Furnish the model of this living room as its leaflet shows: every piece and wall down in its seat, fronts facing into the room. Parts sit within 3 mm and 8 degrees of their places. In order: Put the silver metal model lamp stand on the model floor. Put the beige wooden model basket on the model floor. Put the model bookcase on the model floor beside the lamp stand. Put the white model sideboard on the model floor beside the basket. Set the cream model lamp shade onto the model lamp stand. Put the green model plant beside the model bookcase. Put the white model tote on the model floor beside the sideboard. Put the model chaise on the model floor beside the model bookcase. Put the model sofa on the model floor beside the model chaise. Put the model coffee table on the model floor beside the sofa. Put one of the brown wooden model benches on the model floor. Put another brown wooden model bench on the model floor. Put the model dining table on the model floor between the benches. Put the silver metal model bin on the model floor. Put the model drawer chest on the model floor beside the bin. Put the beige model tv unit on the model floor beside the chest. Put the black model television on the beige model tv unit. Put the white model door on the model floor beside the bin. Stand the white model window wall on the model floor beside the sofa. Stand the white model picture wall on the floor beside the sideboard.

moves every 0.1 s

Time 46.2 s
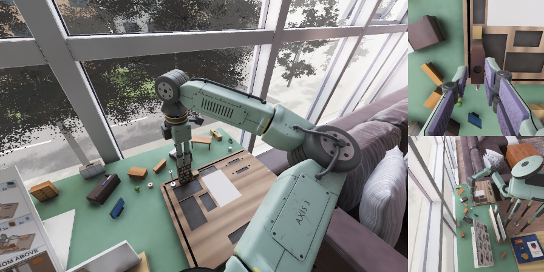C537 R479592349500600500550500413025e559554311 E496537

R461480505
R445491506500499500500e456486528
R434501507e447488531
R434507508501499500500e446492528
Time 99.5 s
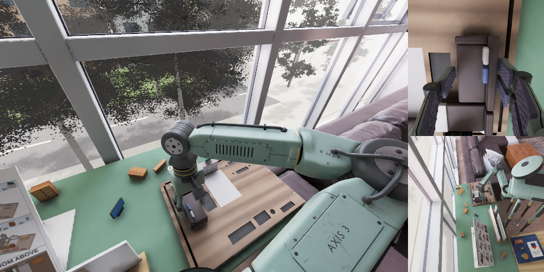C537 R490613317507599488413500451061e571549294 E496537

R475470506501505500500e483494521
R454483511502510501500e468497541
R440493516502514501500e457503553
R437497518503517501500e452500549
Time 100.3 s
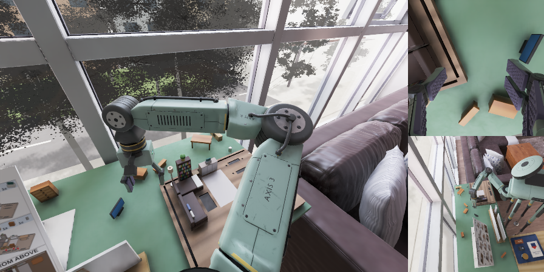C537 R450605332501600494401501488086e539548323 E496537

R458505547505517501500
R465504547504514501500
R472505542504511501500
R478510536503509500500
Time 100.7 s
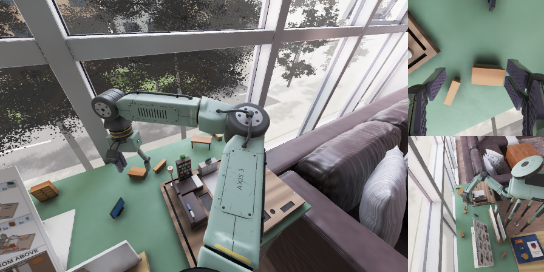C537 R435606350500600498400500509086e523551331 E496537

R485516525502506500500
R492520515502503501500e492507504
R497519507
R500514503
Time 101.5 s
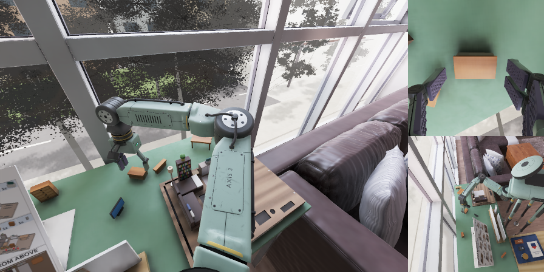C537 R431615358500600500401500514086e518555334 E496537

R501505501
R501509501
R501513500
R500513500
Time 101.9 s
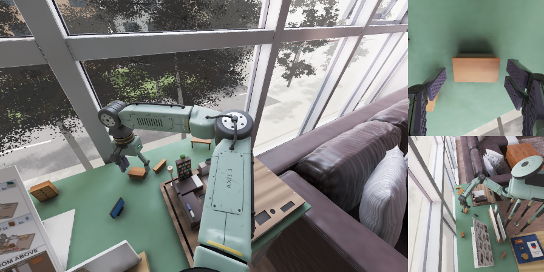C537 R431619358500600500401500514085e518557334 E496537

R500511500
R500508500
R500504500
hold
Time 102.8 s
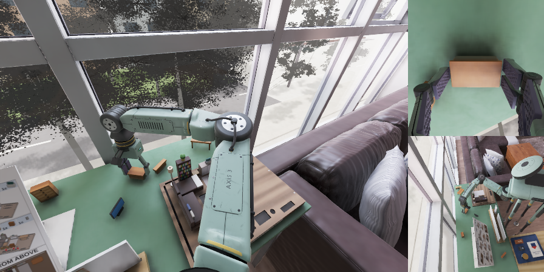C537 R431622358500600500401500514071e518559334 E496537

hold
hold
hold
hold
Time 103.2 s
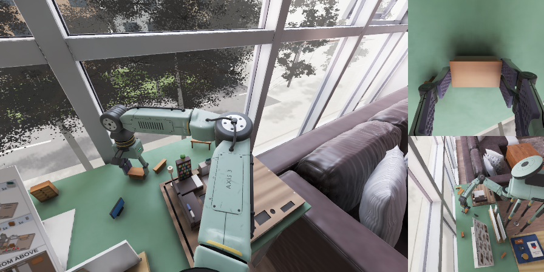C537 R431622358500600500401500514068e518559334 E496537

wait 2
R500491500
R500480499e499488497
R502465498e500481495
R506457495500502500500e504477492
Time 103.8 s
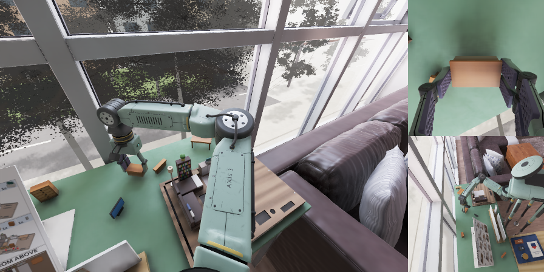C537 R431615358500600500401500514068e519555333 E496537

R519455485500507500500e518475487
R532462472500512499500e532476481
R544473461499516499500e545492481
R548484456499518500500e549502479
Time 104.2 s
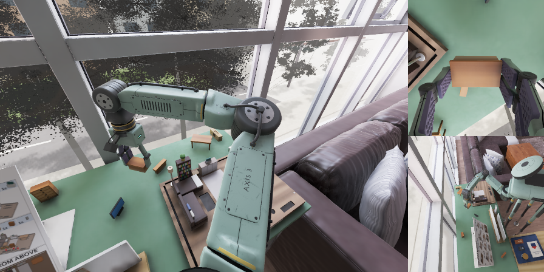C537 R443599348500600501404499529068e530547327 E496537

R550485455499520500500
R550482457499520499500
R556484461498522499500
R561491469498523499500
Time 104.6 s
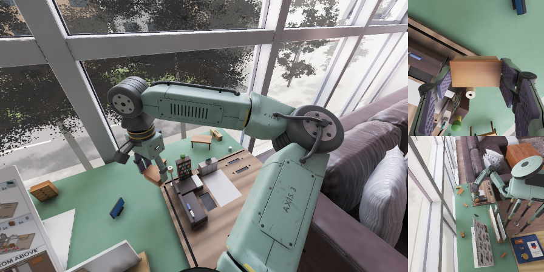C537 R464592330500600502417499555068e552545313 E496537

R564500480498523500500e553506448
R567506489499523500500e550511443
R566512498499523499500e543509441
R560518504499521499500e534510446
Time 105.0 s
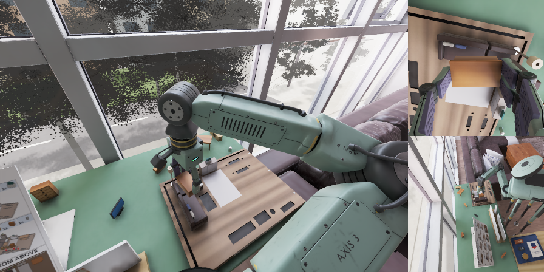C537 R491594325499600501439499579068e573548290 E496537

R542529505499515499500e522514465
R526538503500509499500e515518480
R511539502
R504533501
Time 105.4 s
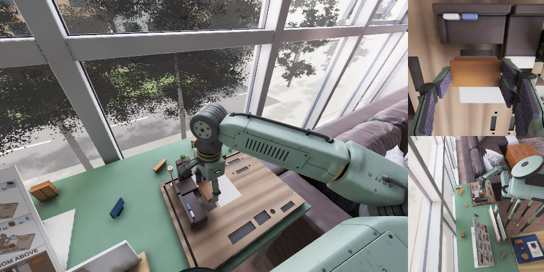C537 R503607326500600500451500587068e580555280 E496537

R500524500
R500516500
R500509500
R500505500
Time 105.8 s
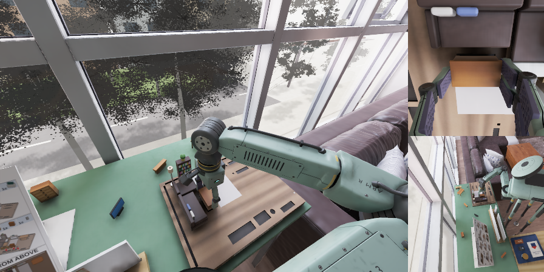C537 R503615326501600500451500587068e581559280 E496537

hold
hold
hold
R500501500
R500502500
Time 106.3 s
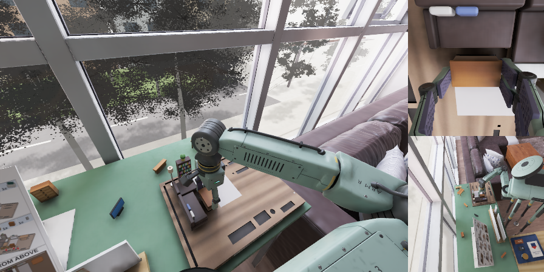C537 R503616326501600500451500587068e581559280 E496537

R500504500
R500504500
R500504500
R500504500
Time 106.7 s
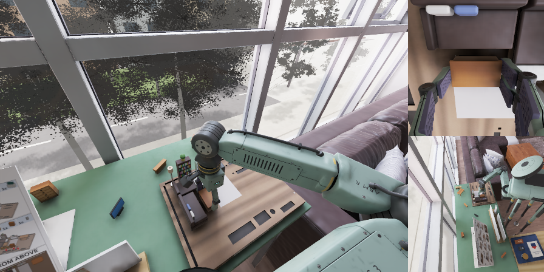C537 R503617326501600500451500587068e581560280 E496537

hold
hold
hold
R500500500500500500510
R500500500500500500503
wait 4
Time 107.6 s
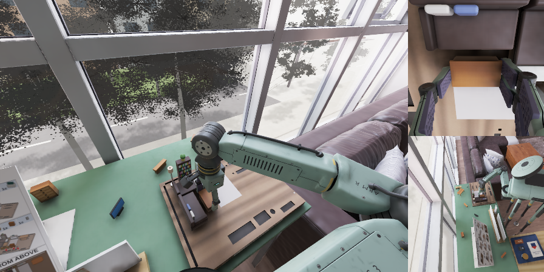C537 R503618326500600500451500587068e581560280 E496537

hold
hold
hold
R500490500
R498480500
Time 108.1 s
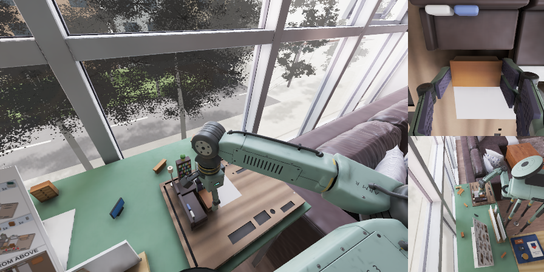C537 R503616326500600500451500587071e581560280 E496537

R492469497
R482465493500498500463e490478509
R462472488500493500500e480474525
R442484486500490500500e469475544
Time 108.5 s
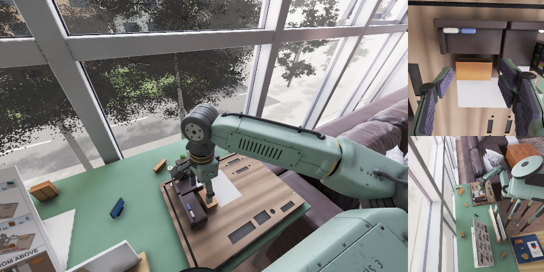C537 R496604324500600501448500585064e576551285 E496537

R430494491499486500500e457478558
R430498500499485501500e449497567
R432501512499483501500e444507566
R434503524500481501500e441508558
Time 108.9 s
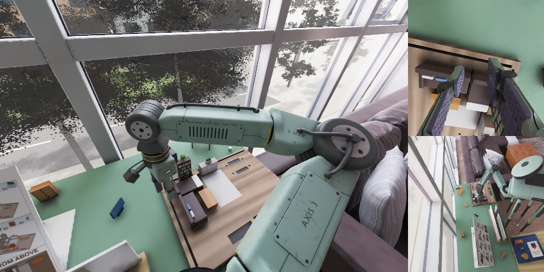C537 R467602323501600500431501572034e556548311 E496537

R446505540500482501500
R458506554501483501500
R477506563501486501500
R493506564501489501500e482513514
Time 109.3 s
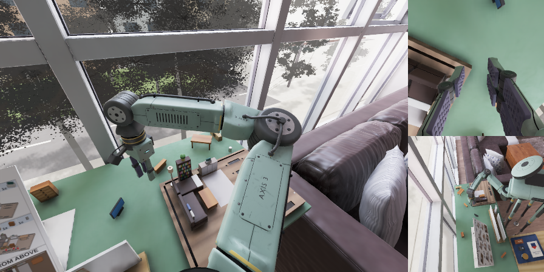C537 R450604343500600499416501554034e537552326 E496537

R503507558501493501500e490510508
R507511550501495500500e493505505
R507517539501496500500e496503503
R506520527
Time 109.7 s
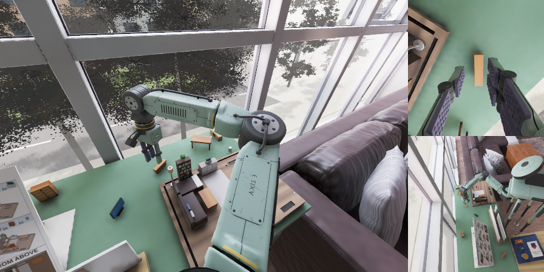C537 R451608363500600499412501547034e533555328 E496537

R505519514
R503515505
R501509501
hold
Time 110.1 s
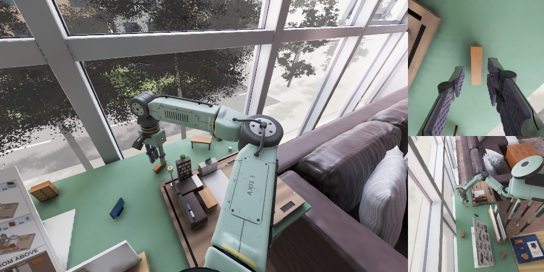C537 R452615367500600499411500546034e534558329 E496537

hold
hold
R501505501
R500510501
R500514501
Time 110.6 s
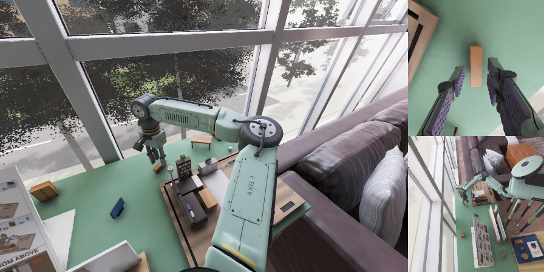C537 R452617367500600500411500546034e534559329 E496537

R500513500
R500511500
R500508500
R500504500
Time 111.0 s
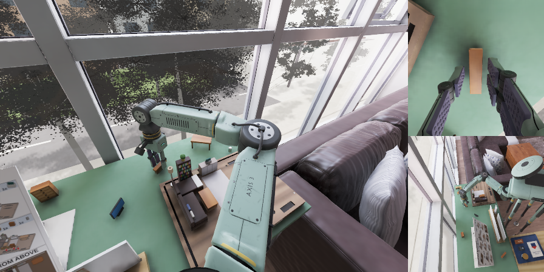C537 R452621367500600500411500546034e534562330 E496537

hold
hold
R500500500500499500466
hold
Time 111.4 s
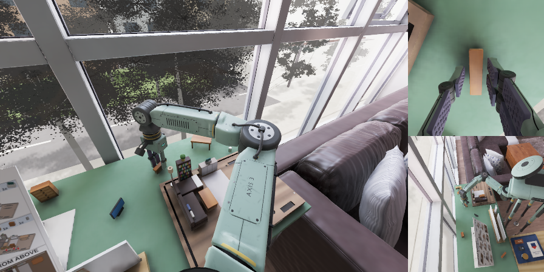C537 R452622367500600500411500546030e534562330 E496537

hold
hold
hold
hold
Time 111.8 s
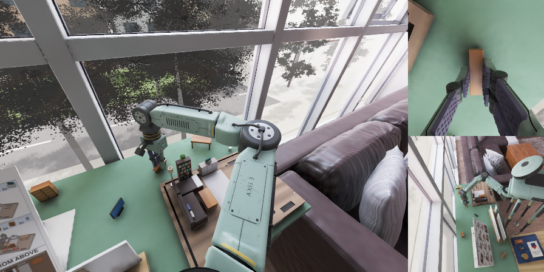C537 R452622367500600500411500545017e534562330 E496537

hold
hold
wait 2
R500492500
R502483501500501500500e500488497
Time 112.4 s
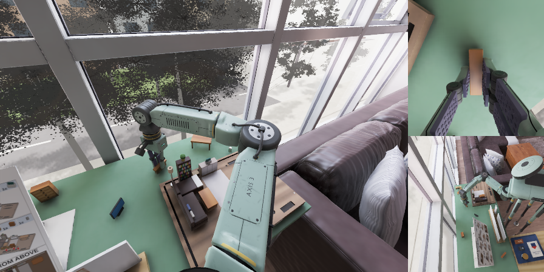C537 R452621367500600500411500545017e534562330 E496537

R511475504500502500500
R523474509500504500500
R539482514500506500500
R553490518500509500500e531496482
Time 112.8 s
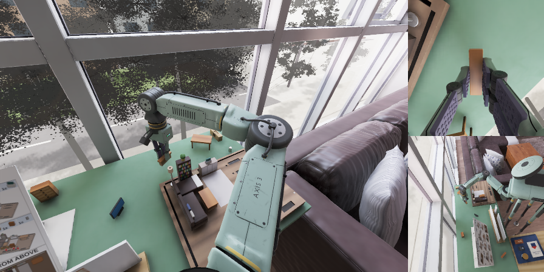C537 R461611371500600500413500550017e539557326 E496537

R562496518500512500500e535498478
R564496516500514500500e533497477
R563495513500514499500e531498476
R564494511500515499500e529499476
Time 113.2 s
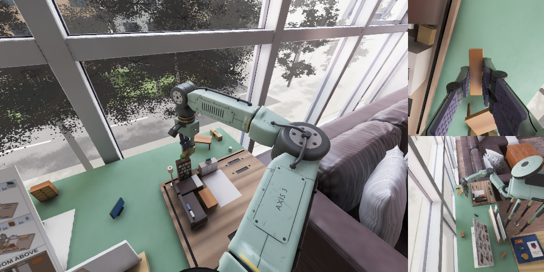C537 R486609377500600500424500565017e553556317 E496537

R565495509500515500500e528501475
R564497507500515500500e525500475
R561499501500514499500e523500475
R556501495500512499500e522499474
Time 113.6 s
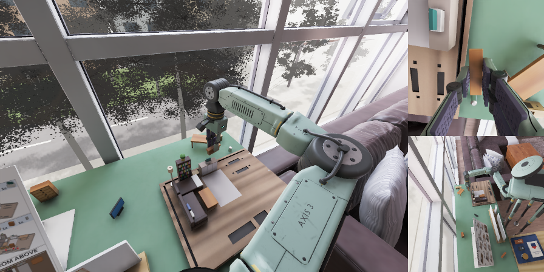C537 R513608380499600500440500580017e565556306 E496537

R548502490500510499500
R540504487500508500500
R531508487500506500500
R522512490499504500500
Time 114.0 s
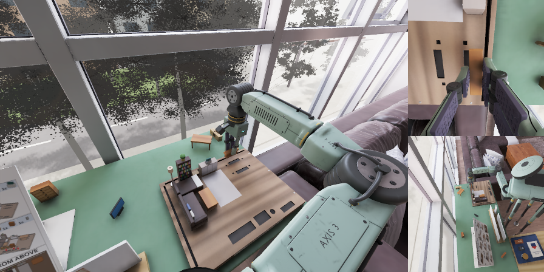C537 R530610375499600501450499587017e573558296 E496537

R511513494
R503512498
R500508500
R500504500
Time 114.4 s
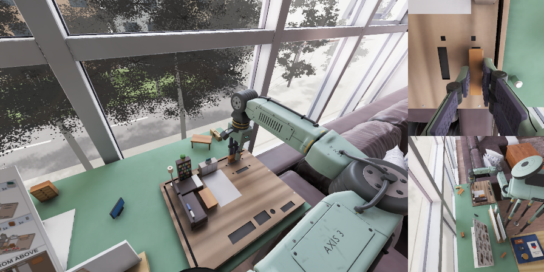C537 R533614374500600500451500587017e575561294 E496537

R500502500
hold
hold
hold
R500501500
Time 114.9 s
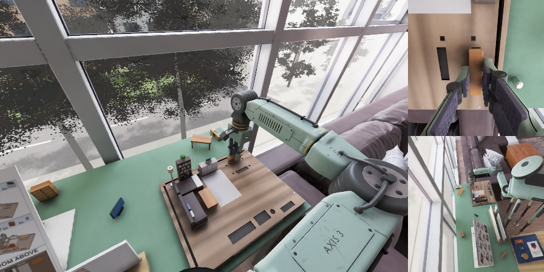C537 R533615374500600500451500587017e575561294 E496537

R500502500
R500504500
R500505500
R500505500e500498499
